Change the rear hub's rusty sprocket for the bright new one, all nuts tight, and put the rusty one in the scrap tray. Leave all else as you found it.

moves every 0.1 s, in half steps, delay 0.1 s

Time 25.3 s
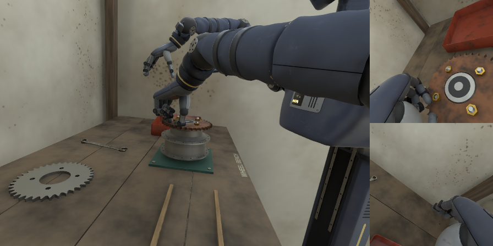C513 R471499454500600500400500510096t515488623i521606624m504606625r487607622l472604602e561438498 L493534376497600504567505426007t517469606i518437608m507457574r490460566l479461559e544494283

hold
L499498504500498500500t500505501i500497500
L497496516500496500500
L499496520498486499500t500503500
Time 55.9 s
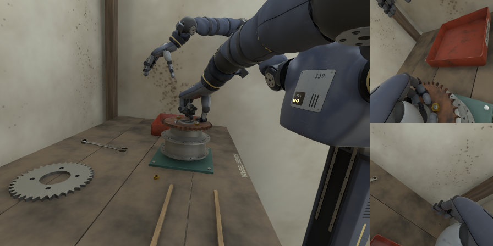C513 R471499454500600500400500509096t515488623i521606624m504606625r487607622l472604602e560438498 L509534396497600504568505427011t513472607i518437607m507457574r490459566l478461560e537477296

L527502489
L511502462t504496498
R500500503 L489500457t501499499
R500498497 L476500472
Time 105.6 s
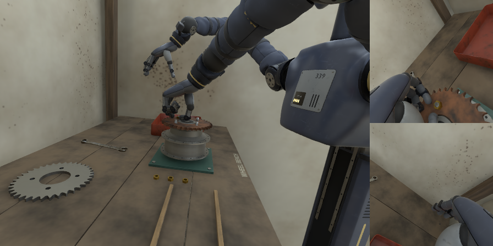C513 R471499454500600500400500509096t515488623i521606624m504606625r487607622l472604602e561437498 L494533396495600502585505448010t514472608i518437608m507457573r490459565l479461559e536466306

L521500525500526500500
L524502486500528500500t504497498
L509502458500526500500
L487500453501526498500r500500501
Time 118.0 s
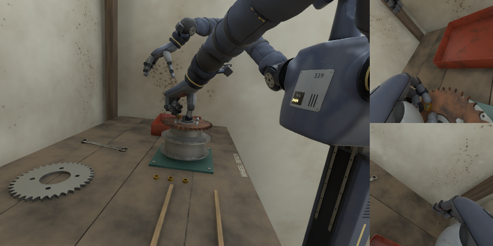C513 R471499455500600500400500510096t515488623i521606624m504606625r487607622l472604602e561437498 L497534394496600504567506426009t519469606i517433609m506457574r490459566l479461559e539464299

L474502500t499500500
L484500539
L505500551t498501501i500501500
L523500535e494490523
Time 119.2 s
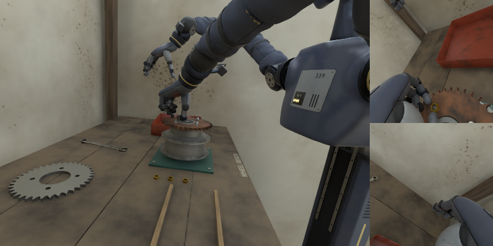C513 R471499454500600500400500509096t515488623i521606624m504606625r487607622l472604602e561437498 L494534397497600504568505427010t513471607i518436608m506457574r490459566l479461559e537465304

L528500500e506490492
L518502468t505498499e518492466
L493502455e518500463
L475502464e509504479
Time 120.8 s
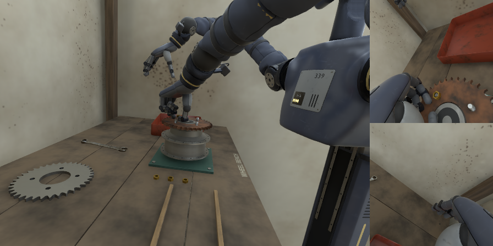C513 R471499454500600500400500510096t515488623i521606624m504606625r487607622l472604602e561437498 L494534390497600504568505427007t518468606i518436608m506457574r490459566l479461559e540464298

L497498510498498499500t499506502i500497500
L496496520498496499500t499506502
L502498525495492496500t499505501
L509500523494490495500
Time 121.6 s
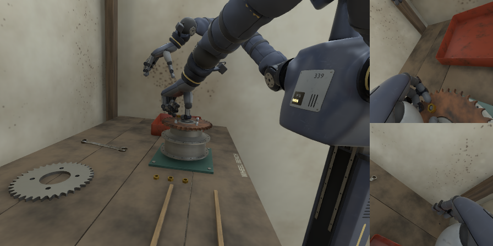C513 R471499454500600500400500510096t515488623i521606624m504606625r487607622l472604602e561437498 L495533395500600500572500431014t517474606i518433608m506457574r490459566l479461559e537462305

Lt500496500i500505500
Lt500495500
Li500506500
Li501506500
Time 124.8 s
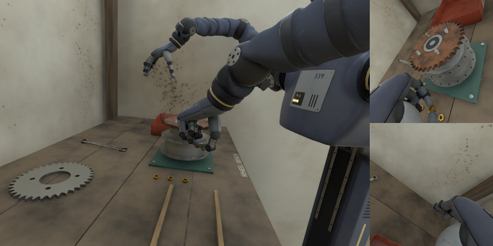C513 R471499454500600500400500510096t515488623i521606624m504606625r487607622l472604602e561437498 L511546351500600500568500426002t518466606i519443609m506455564r490457557l478458551e564472267

L502584488
L501570496
L501552498
L502532501
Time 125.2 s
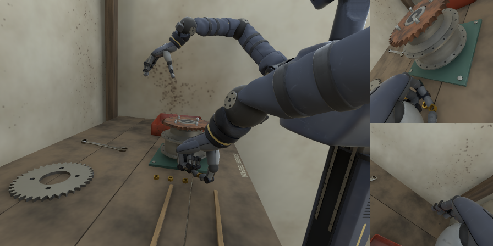C513 R471499454500600500400500510096t515488623i521606624m504606625r487607622l472604602e561437498 L511562349500600500568499426002t518466606i519443609m506455564r490457557l478458552e562481267

L500516500
hold
Lt500496498i501505498r500500499
Lt500495497i501506497l501500499
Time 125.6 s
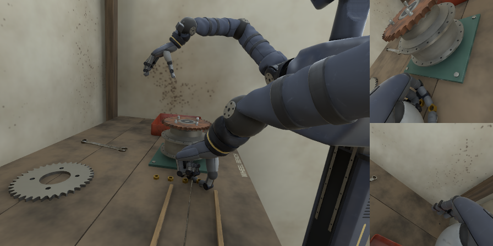C513 R471499454500600500400500510096t515488623i521606624m504606625r487607622l472604602e561437498 L511563350500600500568500426002t518466606i519443608m506455564r490457557l478458552e562482267

Lt500494497m500500499
L500500500i501507497l500500499
Lt501494497r500499499
hold
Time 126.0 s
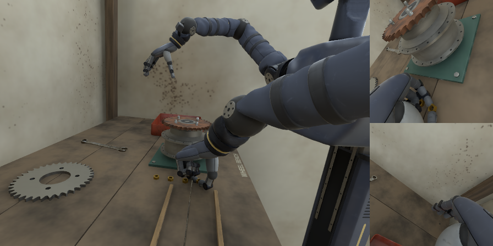C513 R471499454500600500400500510096t515488623i521606624m504606625r487607622l472604602e561437498 L511563350500600500568500426002t517466606i519443608m506455563r490457556l478458551e562482267

Li501507496
L500500500
hold
hold
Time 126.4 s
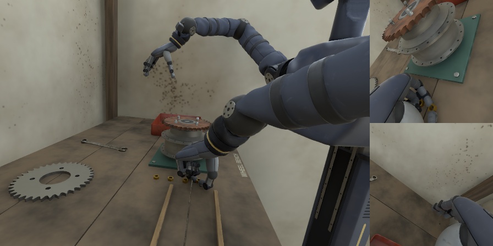C513 R471499454500600500400500510096t515488623i521606624m504606625r487607622l472604602e561437498 L511563350500600500568500426002t518466606i519443608m506455563r490457556l478458551e561482267

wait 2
Lt500497499i500503499
L501502498t500501500i500500501
L501504498t500502500i500499500
Lt500503500i500497500
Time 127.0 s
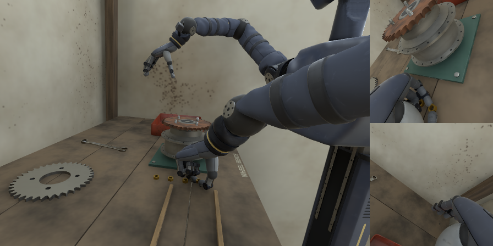C513 R471499454500600500400500510096t515488623i521606624m504606625r487607622l472604602e561437498 L511563349500600500568500426004t518468606i518443608m506455563r490457556l478458551e562482267

Lt500504500i500496500
Lt499509500i498488500m500501503r500502502l500501502
Lt499517500i497478500m500501506r500503504l501502503
Lt497516502i497477499m500500506r500502507l501502506
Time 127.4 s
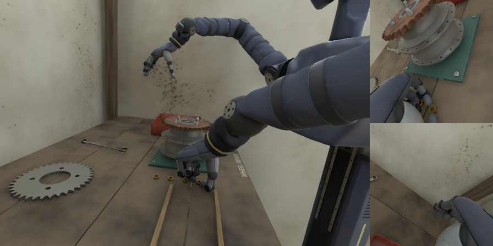C513 R471499454500600500400500510096t515488623i521606624m504606625r487607622l472604602e561437498 L511563349500600500568500426014t517474606i518435607m506456565r490458557l478459552e562482267

Lt498515501i498482498m500500506l501501504
Lt499512501i499493499m500501505r500501503
Lt500509500i500503501m500501504r500500502l500500502
L503506497t502506500i501507501r500500502
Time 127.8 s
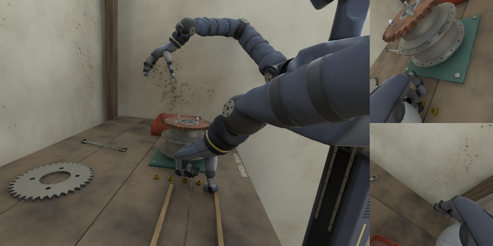C513 R471499454500600500400500510096t515488623i521606624m504606625r487607622l472604602e561437498 L511563350500600499568500426038t514490608i515416606m506457573r490460564l478461557e561482267

L501498498i501506501r500500502l500500502
L503488497503500500500t503503500
L496468499503498500500t501498499r500500501
L483448502502496501500t501493498
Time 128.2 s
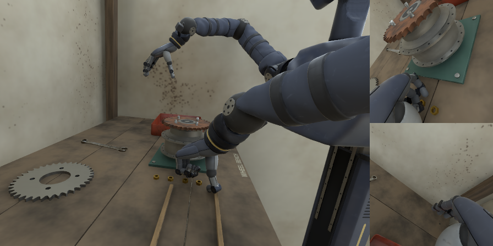C513 R471499454500600500400500510096t515488623i521606624m504606625r487607622l472604602e561438498 L511561349501600500568500426039t516493609i516421607m506457574r490460565l478461559e563480266

L461446507500494500500t500492498
L437456510500490500500
L419468511500486500500e462478534
L409476510500484500500e454482543
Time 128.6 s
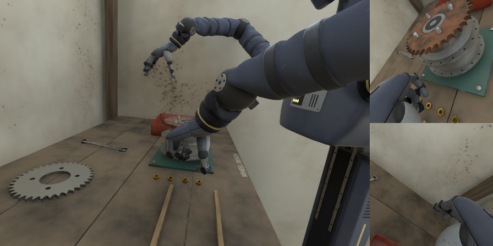C513 R471499454500600500400500510096t515488623i521606624m504606625r487607622l472604602e561437498 L498550351500600500573500432030t516484607i516422607m506457574r490460566l478461559e558475271

L405478512500482500500e453486547
L405478512500482500500e454492550
L403478514499484502500
L405480515499484502500
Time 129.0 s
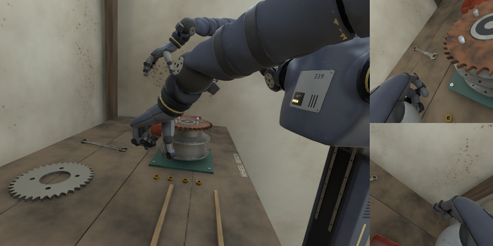C513 R471499454500600500400500510096t515488623i521606624m504606625r487607622l472604602e561438498 L480545353501600500581499441030t516484607i516422607m506457574r490460566l478461559e547473282

L411488523500482503500
L418494534500480503500
L430504551499480502500e452504580
L438514569499480502500e455506590
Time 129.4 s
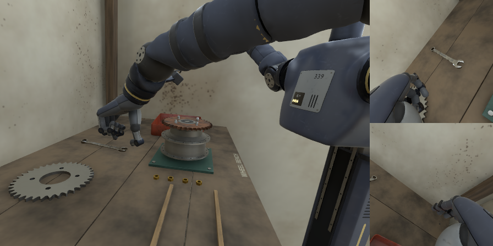C513 R471499454500600500400500510096t515488623i521606624m504606625r487607622l472604602e561437498 L461543360501600500588500453030t516484607i516422607m506457574r490460566l478461559e537475297

L444520578499480502500e457512599
L445522579500478503500e462522603
L446522578500478503500e470528605
L451522576499480502500e478538609
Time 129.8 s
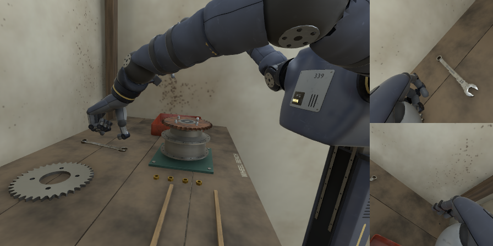C513 R471499454500600500400500510096t515488623i521606624m504606625r487607622l472604602e561437498 L448547377501600500594499467030t516484607i516422607m506457574r490460566l478461559e529480319

L459518562499484502500
L473512542500488503500
L485506521e496526533
L495502506499498502500e500514513
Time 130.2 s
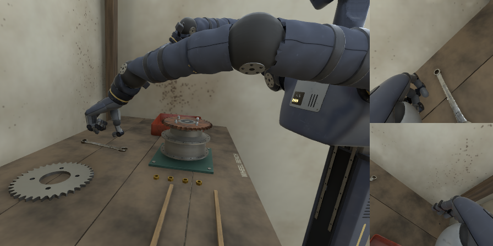C513 R471499454500600500400500510096t515488623i521606624m504606625r487607622l472604602e561437498 L440550389500600500597500477030t516484607i516422607m506457574r490460566l478461559e527487335

hold
L500500500
hold
L500508500
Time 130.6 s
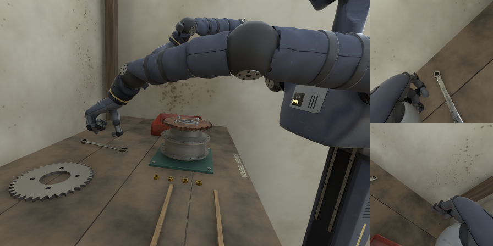C513 R471499454500600500400500509096t515488623i521606624m504606625r487607622l472604602e561438498 L440551389500600500597500478030t516484607i516422607m506457574r490460566l478461559e527487335

L500516500500498500500
L501528498500494500500e497524500
L500540500502492501500e500538500
L500544500e500538503
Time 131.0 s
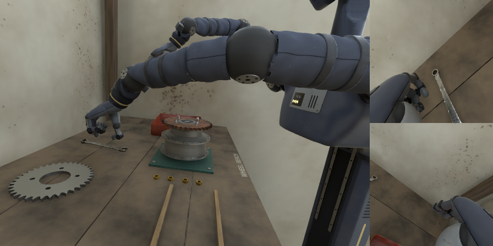C513 R471499454500600500400500510096t515488623i521606624m504606625r487607622l472604602e561438498 L440557389500600500598500481030t516484607i516422607m506457574r490460566l478461559e527492336

L502536501500498500500e502534504
L502524504500498500500e502526507
L504516511e501524508
L502506517
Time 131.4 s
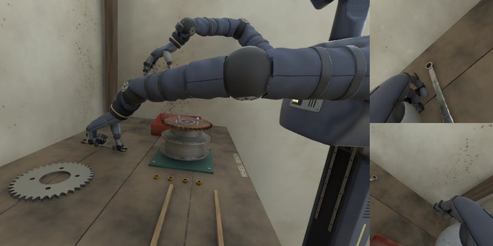C513 R471499454500600500400500510096t515488623i521606624m504606625r487607622l472604602e561438498 L440562390500600500598500483030t516484607i516422607m506457574r490460566l478461559e527499337

L502502523500502500500
L502500525499504502500
L504500527499506502500e503512521
L502500520500506500500e506516515
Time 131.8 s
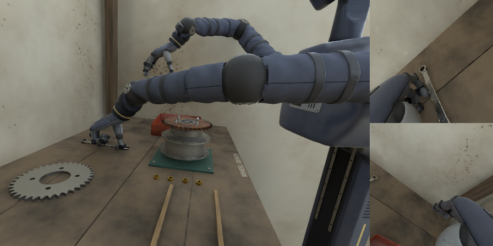C513 R471499454500600500400500510096t515488623i521606624m504606625r487607622l472604602e561437498 L441563395500600500598500480030t516484607i516422607m506457574r490460566l478461559e528501341

L501500506500504500500e501514506
L498500496
L498500493500502500500
L498500496
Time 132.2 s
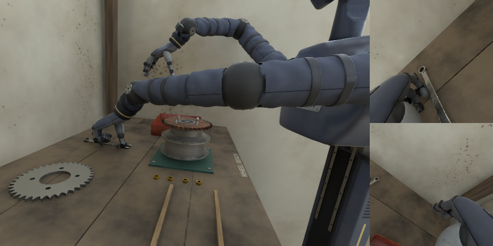C513 R471499454500600500400500510096t515488623i521606624m504606625r487607622l472604602e561437498 L441563395500600500597500478030t516484607i516422607m506457574r490460566l478461559e528502342

L500500497
hold
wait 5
L500496500t500501500
L500488500
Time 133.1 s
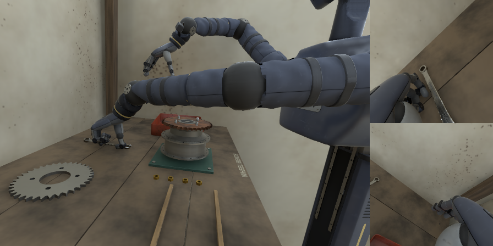C513 R471499454500600500400500510096t515488623i521606624m504606625r487607622l472604602e561437498 L440563395500600500597500477030t516484607i516422607m506457574r490460566l478461559e528502341

L500478497
L502464488500494500500
L503456474500486500500
L505462450500476500500
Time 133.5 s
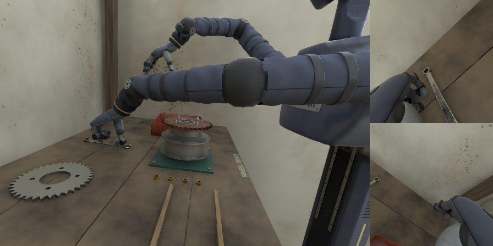C513 R471499454500600500400500510096t515488623i521606624m504606625r487607622l472604602e561437498 L441556393500600500598500482030t516485607i516422607m506457574r490460566l478461559e527498337

L506474427500466500500
L507486413501458498500
L507494407501454498500
L508498405500454500500
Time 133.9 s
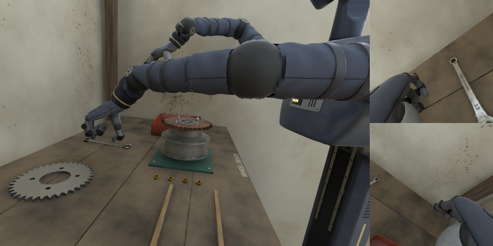C513 R471499454500600500400500510096t515488623i521606624m504606625r487607622l472604602e561437498 L442552375500600501599500512030t516485607i516422607m506457574r490460566l478461559e527495324

R500500500 L508496405498454499500e510486454
Re500500500 L508496408498454499500e506486461
L509498417500458500500e508490465
L505498437500468500500
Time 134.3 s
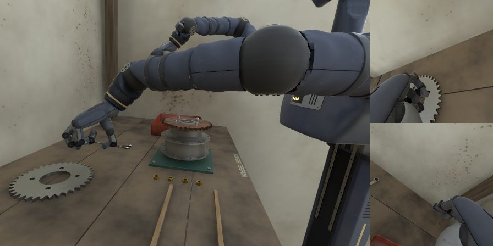C513 R471500454500600500400500510096t515488623i521606624m504606625r487607622l472604602e560437498 L444552357499600500591501542030t516485607i516422607m506457574r490460566l478461559e529493314

L502494460498480499500
L502500481500490497500
L502500494
hold
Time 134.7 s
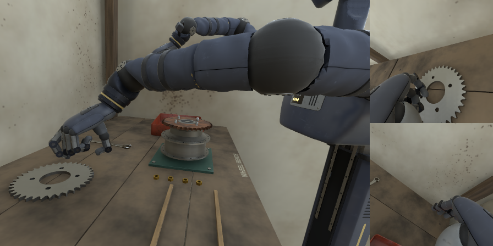C513 R471499454500600500400500510096t515488623i521606624m504606625r487607622l472604602e560437498 L444551349500600501584500554030t516485607i516422607m506457574r490460566l478461559e529492312

L500500500
hold
L500508500
L497518500
L494530498
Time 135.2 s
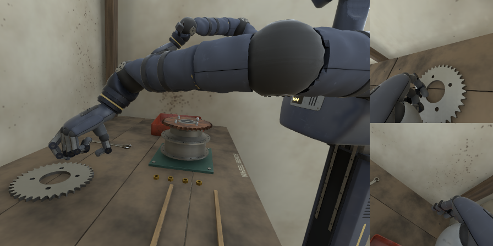C513 R471499454500600500400500510096t515488623i521606624m504606625r487607622l472604602e560437498 L444554349500600501585500553030t516485607i516422607m506457574r490460566l478461559e529494313

L494536498
L497536497
L498530499
L500524500
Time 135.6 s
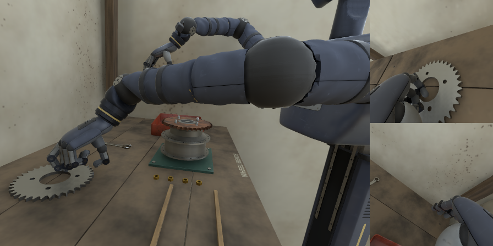C513 R471499454500600500400500510096t515488623i521606624m504606625r487607622l472604602e560437498 L443561349500600501585500553030t516485607i516422607m506457574r490460566l478461559e529498315

L500518500
L498512499
L500510500
hold
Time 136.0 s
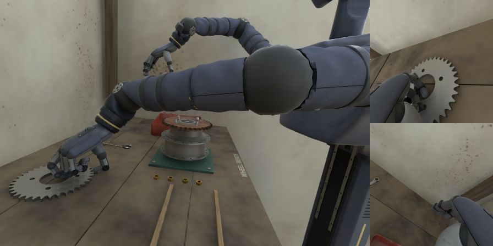C513 R471499454500600500400500510096t515488623i521606624m504606625r487607622l472604602e560437498 L443563349500600501585500553030t516484607i516422607m506457574r490460566l478461559e529500315

hold
hold
Lt501495499i500505500
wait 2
Lt500499500i500500501
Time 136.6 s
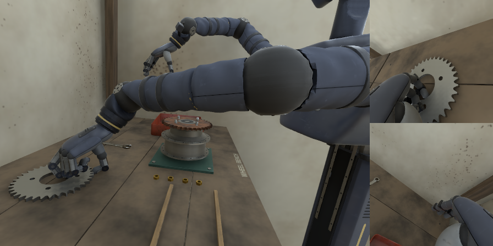C513 R471499454500600500400500510096t515488623i521606624m504606625r487607622l472604602e560437498 L443563349500600500585500553026t516482606i516425607m506457574r490460566l478461559e529500315

Lt500495499i500504499m500500499r500500499l501500499
Lt500491498i501509497m500500497r500500497l501500497
Lt501488497i502512496
Lm500500497r500500497l501500498
L501504498500502500500m500500497r500500497l500500498
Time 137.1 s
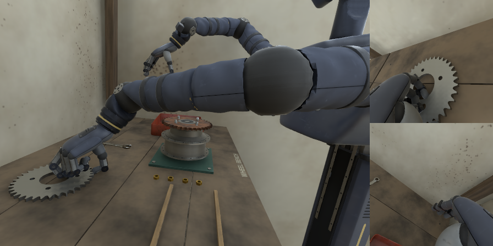C513 R471499454500600500400500510096t515488623i521606624m504606625r487607622l472604602e560437498 L443563349500600501585500553025t516481606i516425607m506457570r490460562l479460556e529500315

L506502502500508500500t501488497m500500497l500500498
L513502506500514500500m500500497r500500497l500500498
L524502512500522500500m500500497l500499498e504492470
L530502517500528500500m500500497r500499497l500499498
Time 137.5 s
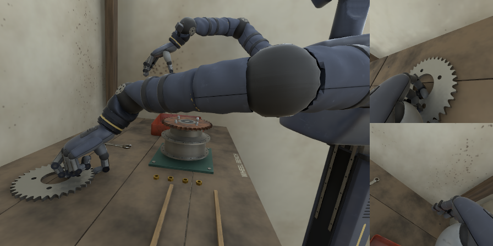C513 R471500454500600500400500509096t515488623i521606624m504606625r487607622l472604602e560437498 L445563349499600500589501545024t517480606i516424607m507456567r490460559l479460554e530499310

L533502520500530497500
L532502521500532497500t500490498m500499498r500499498l500499498
L530502520500532500500
L529502519500532500500
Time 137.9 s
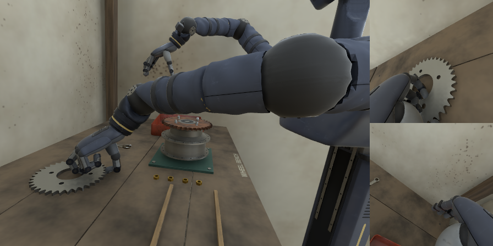C513 R471499454500600500400500509096t515488623i521606624m504606625r487607622l472604602e561438498 L451563353499600500597501524025t517480606i516424607m507456564r490459557l478459551e533498303

L529502519501532498500t499490497i502513496m500499499r499499499
L529502519501532498500
L528502520500534500500e512494476
L526502519500534500500r500498499e509494479
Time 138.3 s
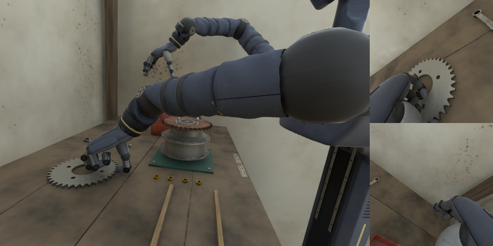C513 R471499454500600500400500510096t515488623i521606624m504606625r487607622l472604602e561437498 L457563356500600500600500500025t518480606i516424607m506455563r490458556l478459551e535497298

L526502519500532500500e510496482
L524502518500532500500e508498484
L523502519501532498500
L522500518500532497500
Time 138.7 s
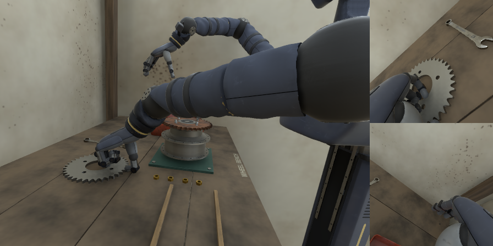C513 R471499454500600500400500510096t515488623i521606624m504606625r487607622l472604602e560437498 L462563360500600500597500475025t517480606i516424607m506455563r490457556l478459551e537497294

L522498521498532496500
L520494519497530495500
L519490515496528492500
L515482513495522488500
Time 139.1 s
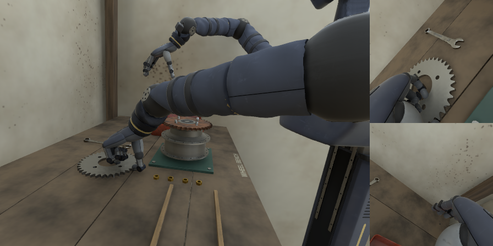C513 R471499454500600500400500510096t515488623i521606624m504606625r487607622l472604602e561437498 L466563363504600498590496457025t517480607i516425607m506455563r490457556l478459551e537496293

L514476509491514482500
L517474504491506482500
L523478501493502486500
L528482500496502492500e501480496
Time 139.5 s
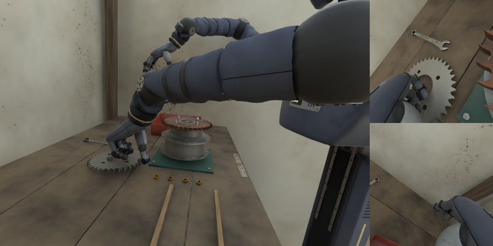C513 R471500454500600500400500510096t515488623i521606624m504606625r487607622l472604602e561437498 L470559364516598491586482452025t517480607i516425607m506455563r490457556l478459551e536492296

L533488498
L531496494500500503500
L525504495502500504500
L517506498503500505500
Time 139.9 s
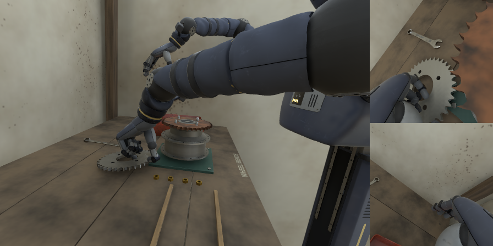C513 R471499454500600500400500510096t515488623i521606624m504606625r487607622l472604602e561437498 L476558363515598491586483451025t517480607i516425607m506455563r490457556l478459551e538490292

L508506499503500505500
L506502499502500504500
hold
hold
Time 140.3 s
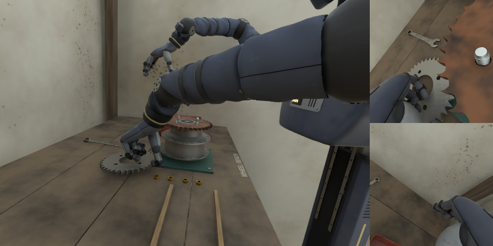C513 R471499454500600500400500510096t515488623i521606624m504606625r487607622l472604602e561437498 L478560363512599493586486451025t517480607i516425607m506455563r490457556l478459551e539491290

hold
L500500500t499494498i501506498
L500500500502500501500t500499500i500501500
Lt500501500i500498500
Lt499503500i500497500
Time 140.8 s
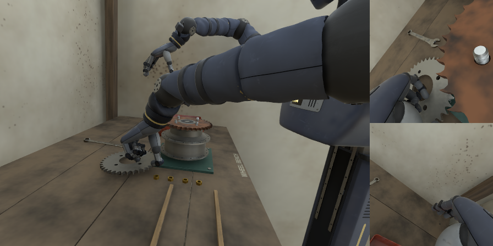C513 R471499454500600500400500510096t515488623i521606624m504606625r487607622l472604602e561437498 L477560363512599494586487451026t517481607i516425607m506455563r490457556l478459551e539492290

Lt499504500i499496502
Lt499504500i499498500m500501503r500502502l500501501
Lt500502500m500502507r500501504l500501503
Li500500499m500502507r500502507l501503504
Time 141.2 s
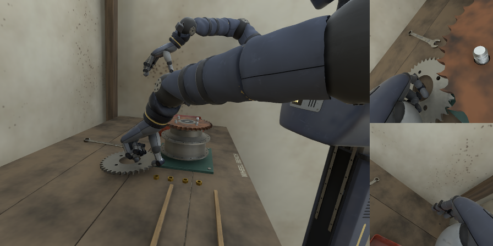C513 R471499454500600500400500510096t515488623i521606624m504606625r487607622l472604602e561437498 L477560363512599494586487451031t516485607i516422608m506455565r490458557l478459551e539492290

L500498500m500500506l501501505
L500494500t500499500m500500504r500500504
L500484500m500500503r500500502l500500502
L501472498m500500502r500500502l500500502
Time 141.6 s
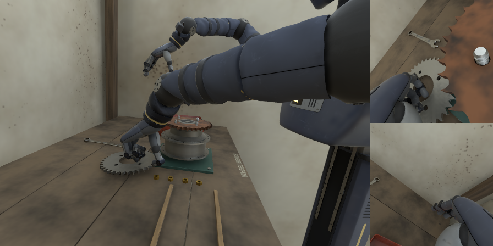C513 R471499454500600500400500510096t515488623i521606624m504606625r487607622l472604602e561437498 L477558363512599494586487451030t516484607i516422607m506457573r490459564l479461557e539491290

L503460500
L502448501r500500502l501500502
L500448500r500501501e500466503
L500460500e500470503
